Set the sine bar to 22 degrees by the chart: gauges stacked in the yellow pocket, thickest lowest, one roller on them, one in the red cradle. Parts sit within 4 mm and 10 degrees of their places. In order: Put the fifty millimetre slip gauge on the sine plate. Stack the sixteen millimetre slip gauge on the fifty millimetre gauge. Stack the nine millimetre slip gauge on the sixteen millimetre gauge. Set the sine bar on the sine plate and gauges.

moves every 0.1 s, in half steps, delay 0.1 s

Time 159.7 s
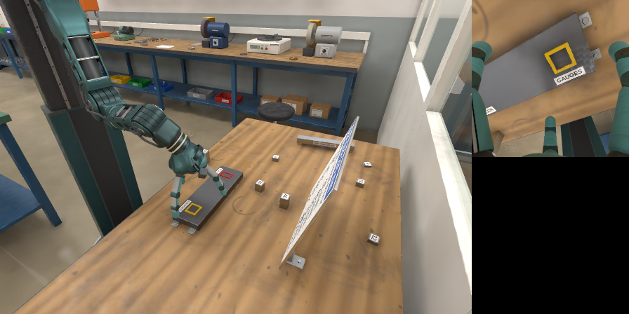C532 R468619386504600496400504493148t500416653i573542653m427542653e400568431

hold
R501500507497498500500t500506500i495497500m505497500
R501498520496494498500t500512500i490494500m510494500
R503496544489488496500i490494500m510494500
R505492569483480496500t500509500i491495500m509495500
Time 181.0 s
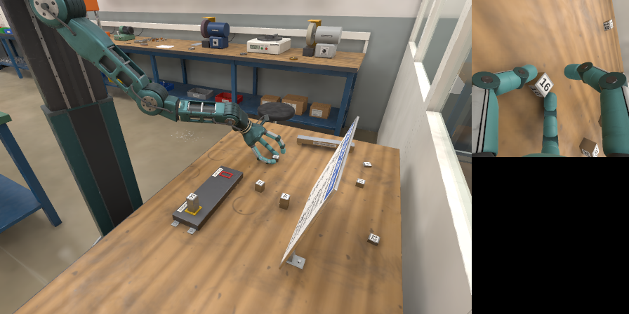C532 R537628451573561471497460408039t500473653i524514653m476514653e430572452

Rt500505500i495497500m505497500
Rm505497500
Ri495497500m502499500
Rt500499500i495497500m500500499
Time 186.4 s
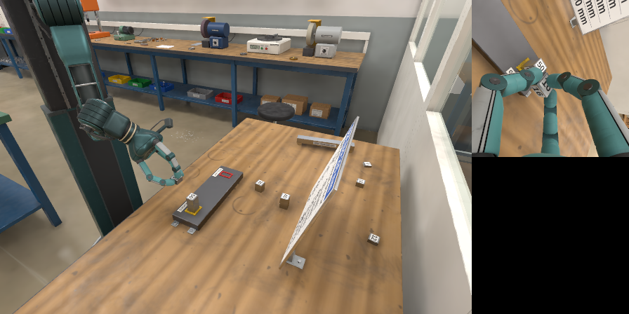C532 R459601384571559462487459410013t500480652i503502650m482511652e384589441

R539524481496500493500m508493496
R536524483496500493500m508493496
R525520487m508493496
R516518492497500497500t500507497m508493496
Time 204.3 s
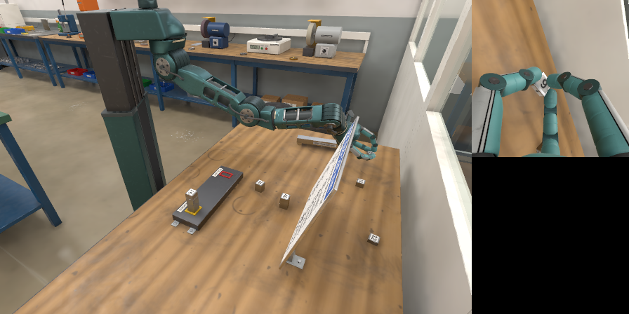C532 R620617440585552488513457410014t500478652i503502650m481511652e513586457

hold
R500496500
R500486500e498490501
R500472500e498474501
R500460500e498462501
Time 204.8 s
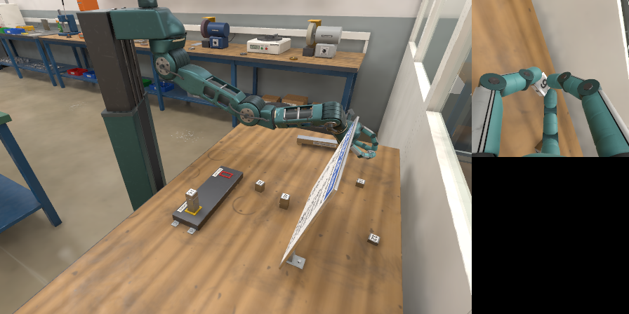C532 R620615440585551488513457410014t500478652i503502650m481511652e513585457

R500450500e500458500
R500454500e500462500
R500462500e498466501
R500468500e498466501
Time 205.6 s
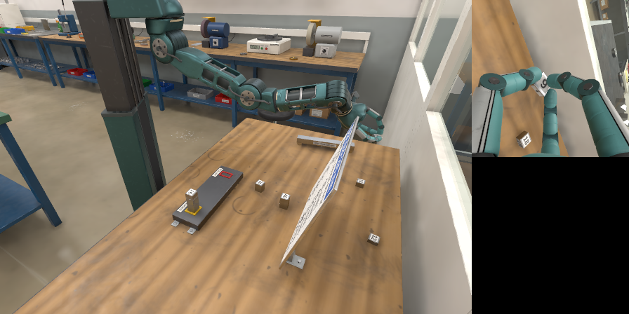C532 R620598440585551488513457410014t500478652i503502650m481511652e513570457

R500466500e498466501
R500466500e498466501
R500464500e498464501
R500464500e498464501
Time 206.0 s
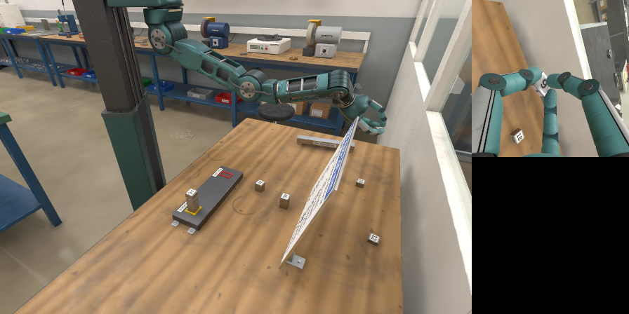C532 R620591440585551488513457410014t500478652i503502650m481511652e513563457

R500464500e498464501
R500466500e498466501
R500468500e498468501
R500472500e498470501
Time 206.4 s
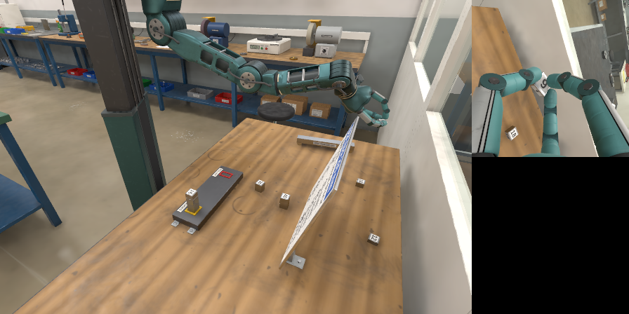C532 R620584440585551488513457410014t500478652i503502650m481511652e513556457

R500482500e497472503
Re497482503
hold
hold
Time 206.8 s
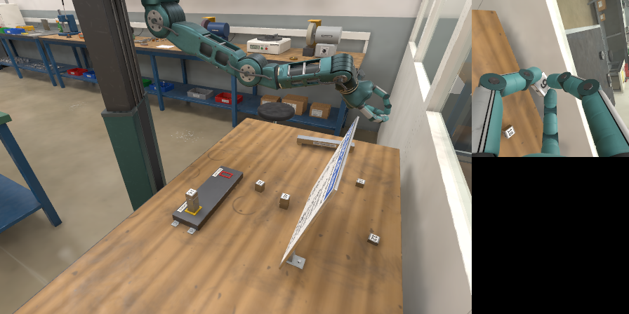C532 R620581439585551488513457410014t500478652i503502650m481511652e513550457

hold
hold
B498500500
B491500499
B481500497
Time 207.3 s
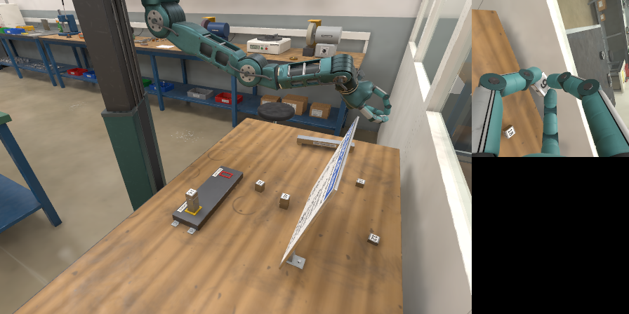C532 R620581439585551488513457410014t500478652i503502650m481511652e512550457

B470500495
B461500493
B453500492
B445501491
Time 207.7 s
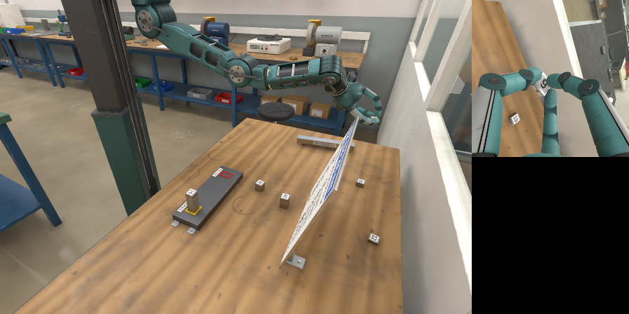C532 R609582437585552487512457410014t500478652i503502650m481511652e501550456

B439501490
B433501490
B430501491
B427501489
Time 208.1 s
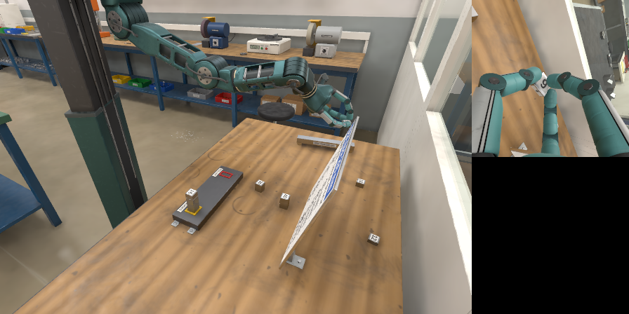C532 R579582430584552484509457410014t500478652i503502650m481511652e468550451

B427501489
B428501490
B431501490
B435501491
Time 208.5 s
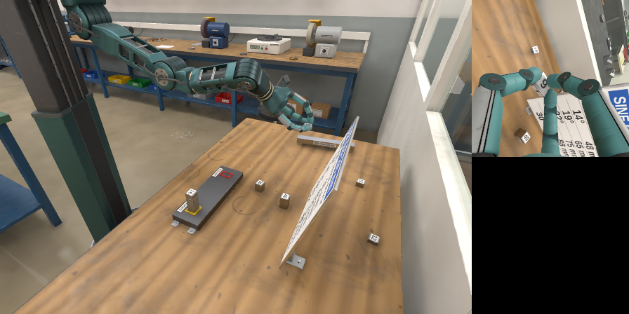C532 R550581424584551482506457410014t500478652i503502650m481511652e445550449

B441500491
Rm502498499 B448500493
B455500493
B463500493
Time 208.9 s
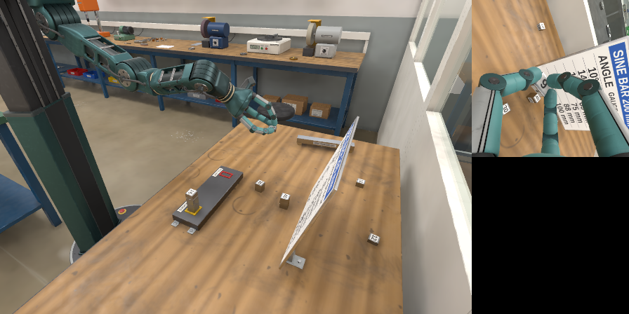C532 R524581420583551480504457410014t500478652i503502650m481511652e419550448

B473500495
R503502500 B484500497
hold
hold
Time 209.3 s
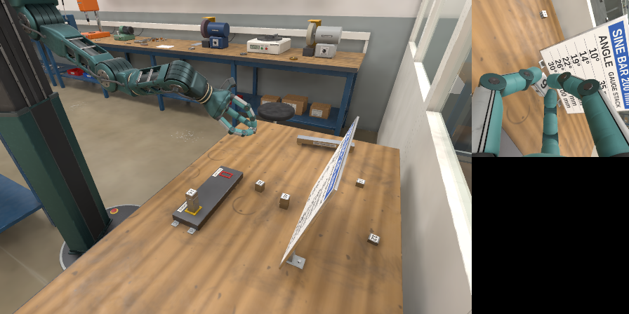C532 R510580418583551478503457410015t500479652i503502650m481511652e407550447

hold
hold
hold
R494496499
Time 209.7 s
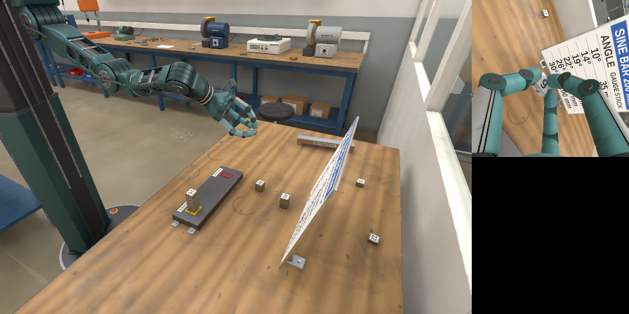C532 R512582418583552478503457410015t500479652i503502650m481511652e407550447

R486502493500502500500
R476508484500504500500
R453516469500506500500
R431520458500508500500
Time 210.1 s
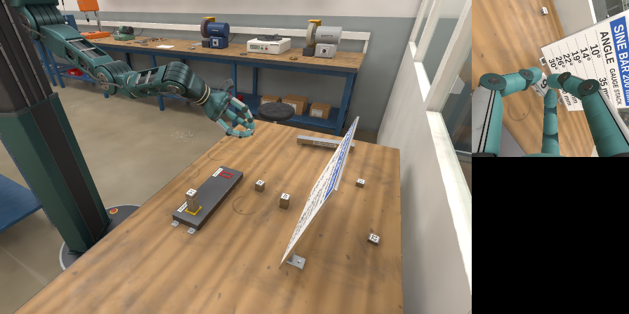C532 R508582416583551477502457410015t500479652i503502650m481511652e405554447

R415524448500512500500
R410524445500512500500
R409526444500512500500
R411526444500514500500
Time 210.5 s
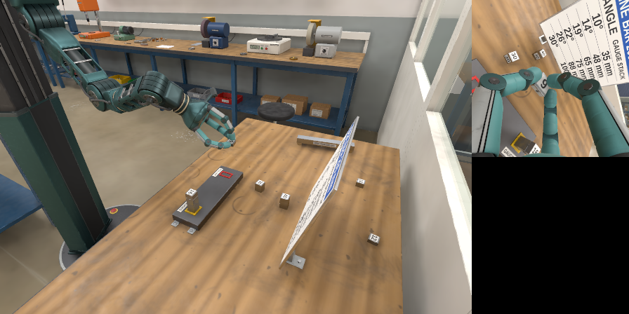C532 R490587405581552471494457410015t500479652i503502650m481511652e391570444

R413526445500514500500t500505498i498499499m504497498
R413526445500512500500t500504499i499499500m503497499
R409526444500512500500m503497499
R411524444497512500500t500503499m503497499
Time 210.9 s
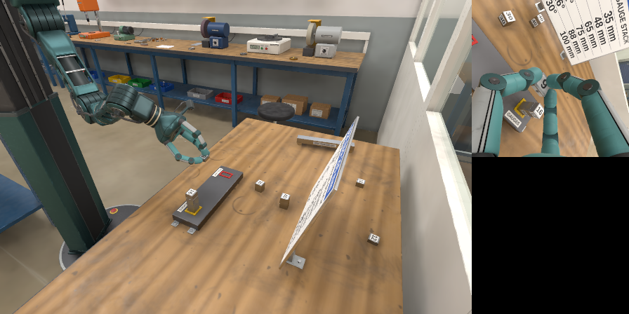C532 R474592395578552464487458410013t500479652i502501650m481511652e382577444

R421522452497512500500m504497499
R434520459500510500500
R453514472500508500500
R471508480
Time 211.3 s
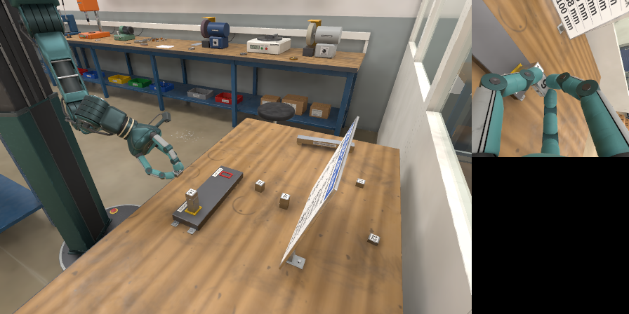C532 R457596385575551458480457412013t500479652i502501650m481511653e372582443

R487504490
hold
hold
R500498500500502500500
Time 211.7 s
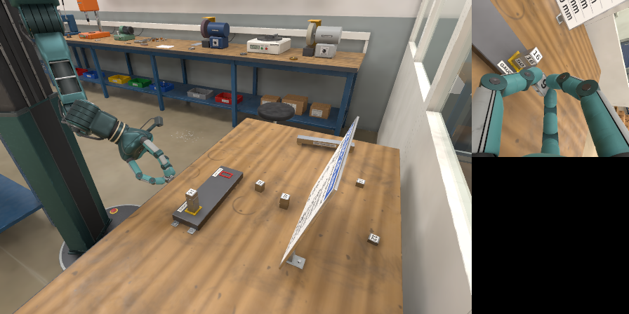C532 R453598383574551456478457412013t500479652i502501650m481511653e370583443

hold
hold
R506502501
R513506497
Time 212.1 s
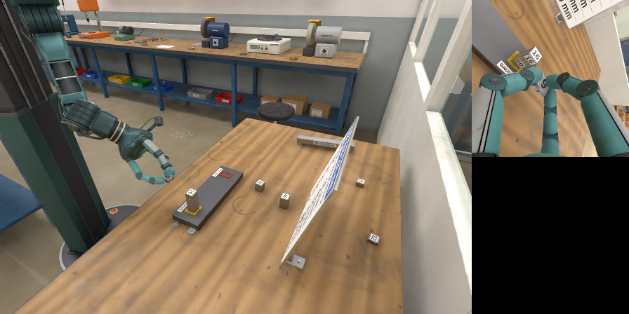C532 R453597383574551456478457413013t500479652i502501650m481511653e370583443

R529512494499498498500
R542516491
R552518490497496497500
R550518492
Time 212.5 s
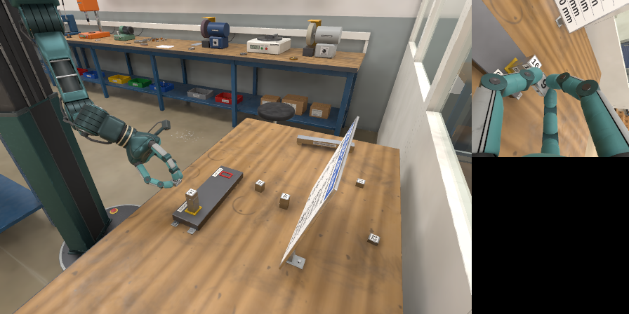C532 R459600381575550456478456413013t500479652i502501650m481511653e372581442

R539518494497498497500m505497498
R527514495i499499499m506497497
R513516497t500504499
R506514498i499500500m505497498
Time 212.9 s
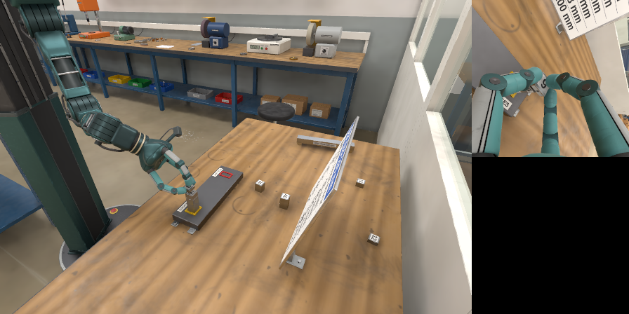C532 R467604380576548457479455413013t500479652i502501650m481511653e377577440

R500516500
R500512500
hold
hold
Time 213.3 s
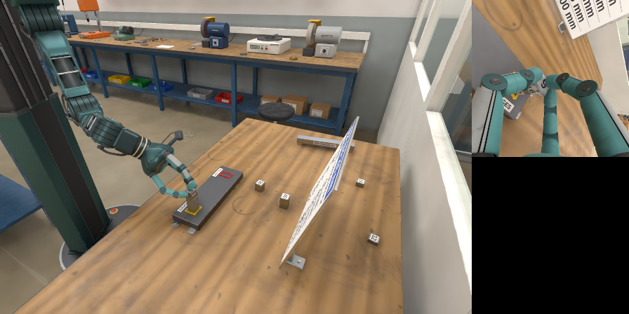C532 R467607379576548457479455413013t500479653i501501650m481511653e377577439

hold
R501498502
R501496502
R501496502
R501498502
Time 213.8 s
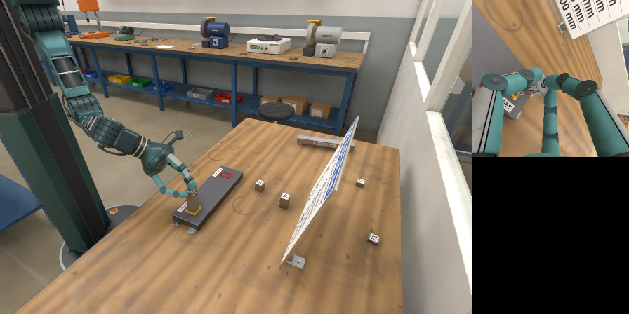C532 R467606379576548457479455413013t500479653i501501650m481511653e377577440

R501500502
R501504502
hold
hold
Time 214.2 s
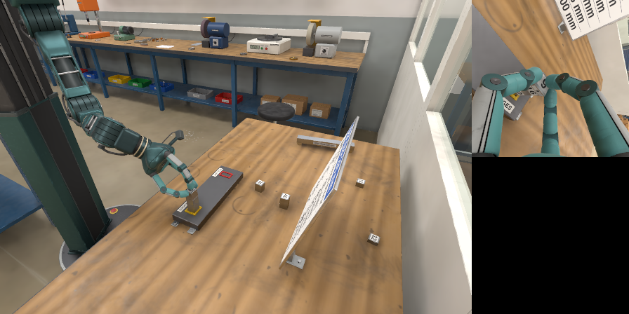C532 R468606380576548457479455413013t500479653i501501650m481511653e378577440

hold
Rt500502499m503499499
Rt500500499m501500500
Rt500499500i501501500m499501500
Rt500498500i502501500m498501500
Rt500498500i503502500m498501500
Rt500497500i503502500m497501500
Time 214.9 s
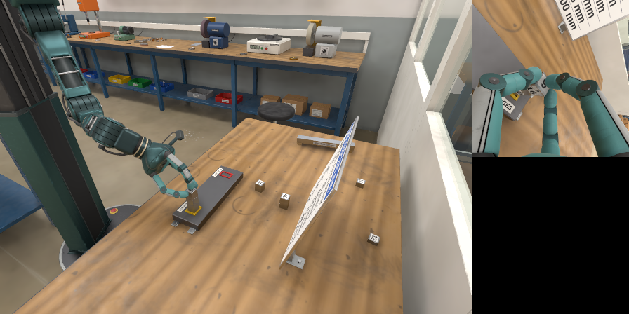C532 R468607380576548457479455413017t500477653i503502650m479512653e377577440

Rt500492500i513507502m493504500
Rt500490500i521512502m491505500
Rt500494500i520511502m494503500
Rt500499500i514508501m498501500
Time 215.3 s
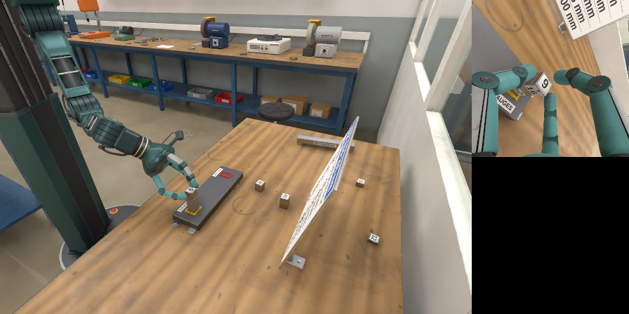C532 R468607380576548457479455413037t500469653i516509652m473516653e377577440

Rm502499500
hold
hold
hold
R490494506
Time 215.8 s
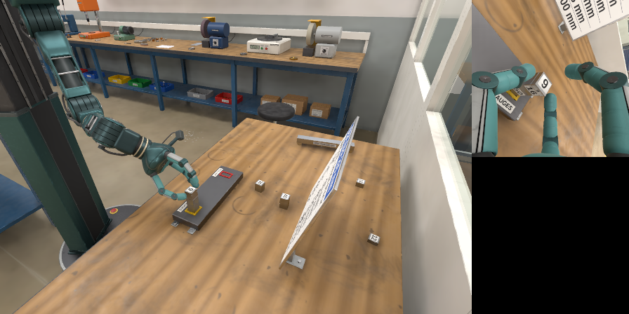C532 R468607380576548457479455413044t500469653i526515652m474515653e378577440

R476486512
R455474524
R446466535503502500500t500498500i502501500m498501500
R459468547511510504500t500492500i507504500m493504500
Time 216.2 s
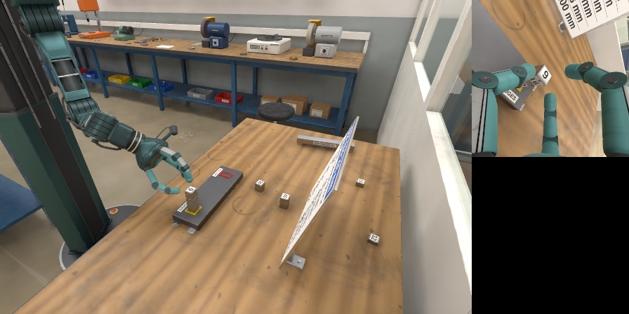C532 R462603383576548457479456413044t500469653i526515652m474515653e374580442

R485476557519516505500t500487500i512507500m489507500
R513490557525520505500t500487500i512507500m489506500
R532502551526522507500
R538506546526522507500i504502500
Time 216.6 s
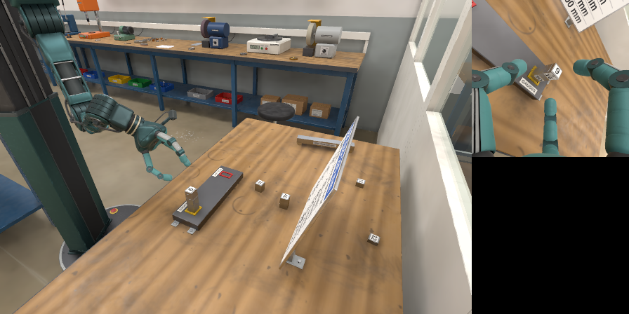C532 R459599394569557455469467411069t500456653i537521653m463521653e372585449

R539506543526522507500t500499500
R533506540524520506500
R527504532519516505500
R519502523513512503500
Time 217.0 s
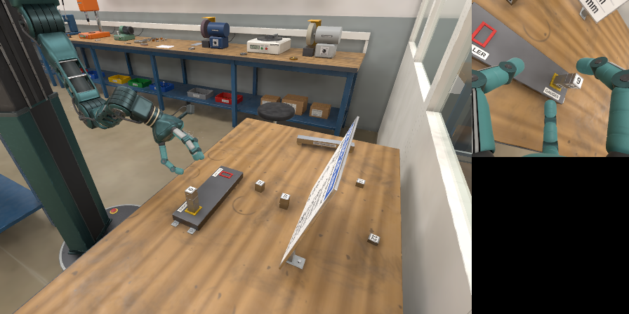C532 R467601403560567457457481412073t500455653i539523652m461522653e378584452

R512502514507508502500
R505502506
R501500502503500500500
hold
